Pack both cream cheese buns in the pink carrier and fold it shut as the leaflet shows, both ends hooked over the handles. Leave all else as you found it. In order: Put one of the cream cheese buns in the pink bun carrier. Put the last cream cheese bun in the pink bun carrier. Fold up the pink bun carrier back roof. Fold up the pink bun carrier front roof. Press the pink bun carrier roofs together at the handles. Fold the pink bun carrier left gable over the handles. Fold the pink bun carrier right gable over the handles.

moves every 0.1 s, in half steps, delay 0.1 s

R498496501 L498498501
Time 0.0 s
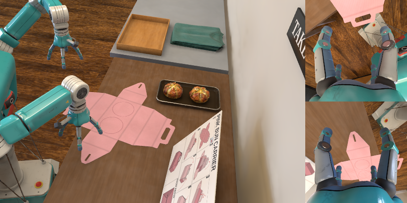C541 R448708432500600499484501599126t500427623i572500623m500572623r428500623e397666382 L413694534500600501515501401126t500573623i573500623m500427623r427500623e374653595

R498492501 L498494501
R498484499e507506496 L496482499e509502503
R496470499e510504493 L496470499e513496502
R498460499499500498500e509492495 L498460499499500498500e511486503
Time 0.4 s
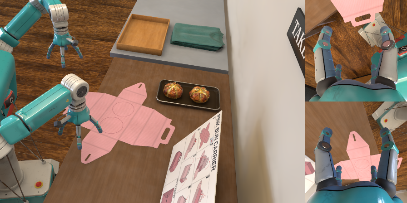C541 R448705432500600499484501599126t500427623i572500623m500572623r428500623e398667382 L412691534499600501515501401126t500573623i573500623m500427623r427500623e376653595

R498452499e508482500 L498452499e508478500
R498442499e507478504 L498444501e507472496
R498446499e507476504 L498446501e505470494
R498454501e505474503 L498452501e503470497
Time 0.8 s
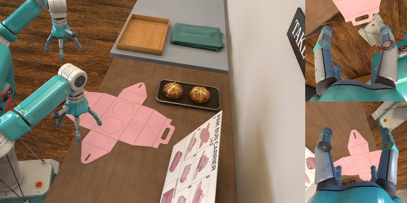C541 R448695432500600499484501599126t500427623i572500623m500572623r428500623e399663382 L412681534500600500515500401126t500573623i573500623m500427623r427500623e377649595

R498456501e503472503 L498456499e503468497
R498456501e503470503 L498458499e501468498
R498456501e503470503 L498456501e501468498
R498456501e503472503 L498456501e501468498
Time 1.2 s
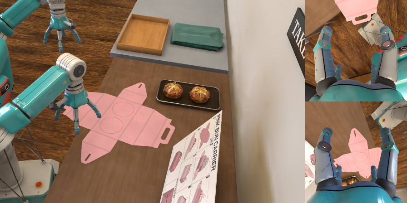C541 R448686432500600499484501599126t500427623i572500623m500572623r428500623e400657383 L412672534500600500515500401126t500573623i573500623m500427623r427500623e377641594

R499456498e503472503 L498456501e501468496
R499462498e503474503 L498460501e501470498
R498462501e503474503 L500462500e503470497
R498462501e503472503 L499462498e503468497
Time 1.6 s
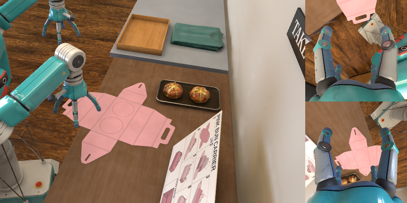C541 R448677432500600499484501599126t500427623i572500623m500572623r428500623e401651384 L412663534500600500515500401126t500573623i573500623m500427623r427500623e378635593

R498458499e503472503 L498458499e503468497
R498456501e506474505 L498456501e503468497
R500458500e506476507 L498458501e505470496
R500464500e506480505 L500464500e506474498
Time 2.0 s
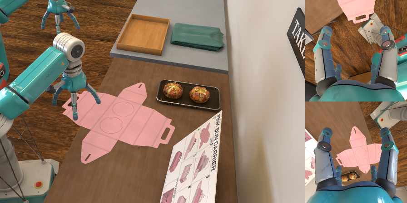C541 R448669433500600499484501599126t500427623i572500623m500572623r428500623e402645385 L412654534500600500515500401126t500573623i573500623m500427623r427500623e378628593

R498474501e505486503 L500474500e506480500
R498486499501500502500 L498486501e506490500
L498494501501500502500e504502501
Le502504499
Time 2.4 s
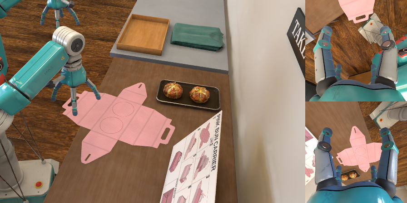C541 R448665432499600499484500599126t500427623i572500623m500572623r428500623e403641385 L412650534500600500515501401126t500573623i573500623m500427623r427500623e379624593

R498496501
hold
hold
B504500503
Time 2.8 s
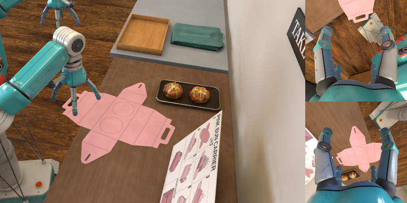C541 R448665433499600499484500599126t500427623i572500623m500572623r428500623e403642385 L413650534499600501515501401126t500573623i573500623m500427623r427500623e380624593

B513500509
B525500519
B537501529
R505500503 L503500503 B547502537
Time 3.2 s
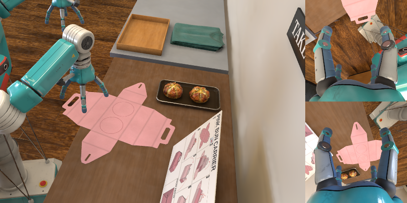C541 R457664438500600500481500598126t500427623i572500623m500572623r428500623e411641388 L418650538499600501518501402126t500573623i573500623m500427623r427500623e383624595

B555503541
B561504541
B564505539
R501498502 B563506535
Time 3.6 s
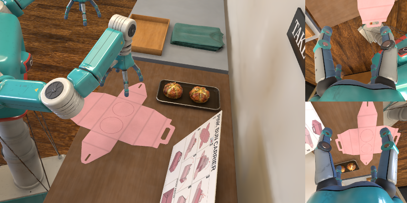C541 R492665466500600499465500594126t500427623i572500623m500572623r428500623e457642411 L438650559499600500534501406126t500573623i573500623m500427623r427500623e394624610

B559507529
B553508519
L497496497 B545509508
R494494493 B534509499
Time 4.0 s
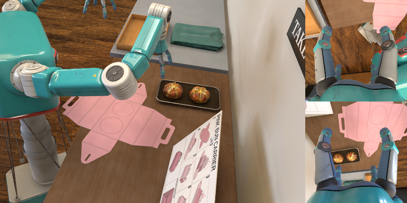C541 R516665491499600499454501589126t500427623i572500623m500572623r428500623e484642429 L450651577499600500545501411126t500573623i573500623m500427623r427500623e399624620

B522510491
hold
B504511477
B502510481
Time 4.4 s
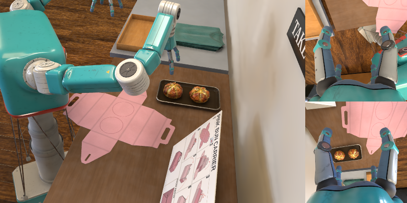C541 R521664492500600499455500589126t500427623i572500623m500572623r428500623e492641433 L457650578499600500544501410126t500573623i573500623m500427623r427500623e408624624

B501509479
B500508470
B499507465
B499506459
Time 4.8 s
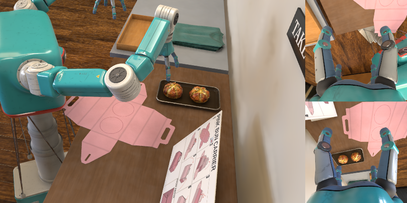C541 R518665480500600499463500593126t500427623i572500623m500572623r428500623e484642424 L461650572499600500536501407126t500573623i573500623m500427623r427500623e417624622

B499504452
R500498500 L502498499 B499503444
R501498496 B499501436
R499498496 B498499432
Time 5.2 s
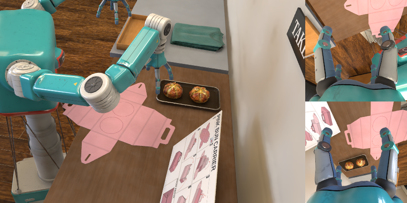C541 R509664458500600499479500598126t500427623i572500623m500572623r428500623e466642409 L469650559499600501520501402126t500573623i573500623m500427623r427500623e433624615

B498496427
B498494424
L499498498 B498492420
R499498498 B497489418
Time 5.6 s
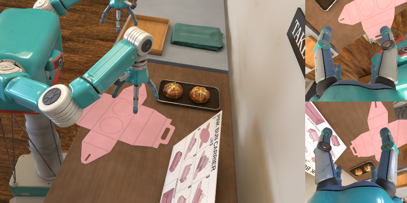C541 R493665433499600500501500600126t500427623i572500623m500572623r428500623e440642394 L475650539499600501498501400126t500573623i573500623m500427623r427500623e453624602

L499498498 B497486417
B496483417
R501498498500502500500 B496481419
B495478421
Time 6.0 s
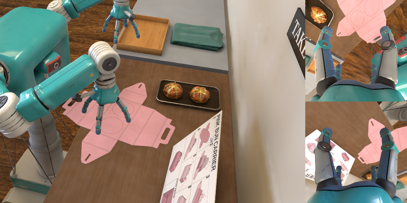C541 R469665409499600500526500597126t500427623i572500623m500572623r428500623e409642384 L478650516500600501474501403126t500573623i573500623m500427623r427500623e472624583

B495475424
B496472426
B497470425
B498467433
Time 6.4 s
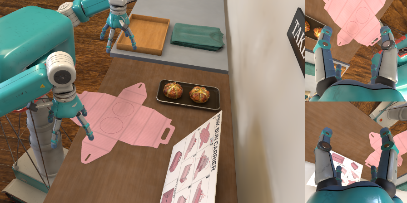C541 R448664395499600500543501590126t500427623i572500623m500572623r428500623e387642382 L476650500500600501457501410126t500573623i573500623m500427623r427500623e481624569

B500465436
B502463439
B503461457
R504500501 B503459475
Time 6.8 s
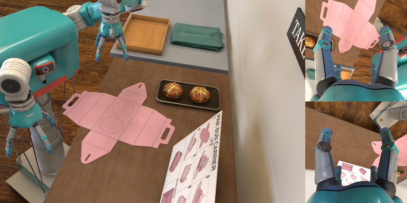C541 R424665384499600500560500580126t500427623i572500623m500572623r428500623e358642384 L471650481500600501440501420126t500573623i573500623m500427623r427500623e490624546

R504496507498498501500 B503458481
L495496506 B503457485
B503456492
hold
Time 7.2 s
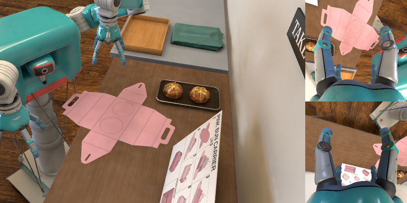C541 R419665383499600500563501578126t500427623i572500623m500572623r428500623e353642385 L471650478500600501437501422126t500573623i573500623m500427623r427500623e492624541

hold
R499496502
hold
hold
